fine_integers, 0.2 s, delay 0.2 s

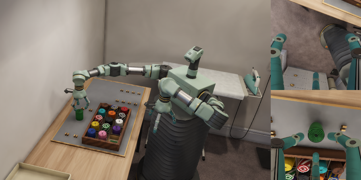R 623 -413 922, 0 1 -100, -94 -33 0, 64, tips 0 -40 146, 35 20 147, -34 20 147. L 422 163 1126, 0 0 -100, 0 -100 0, 142, tips 0 82 147, 71 -41 147, -71 -41 147. Base. Camera 1242 891 2014, -54 -64 -54, -80 59 10
62256,-41268,92233,-25589,18154,79,6368,0,-3981,14625,3468,1984,14665,-3443,1989,14653,42195,16321,112647,-31368,-28,-13,14210,0,8201,14657,7109,-4104,14653,-7109,-4104,14653,0,0,0

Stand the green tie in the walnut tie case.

62513,-41823,91794,-25608,18169,-13,6405,0,-3922,14621,3485,2002,14665,-3489,1993,14651,42165,16337,112656,-31366,-25,-15,14210,0,8202,14656,7110,-4105,14652,-7109,-4104,14653,2,-1,-2
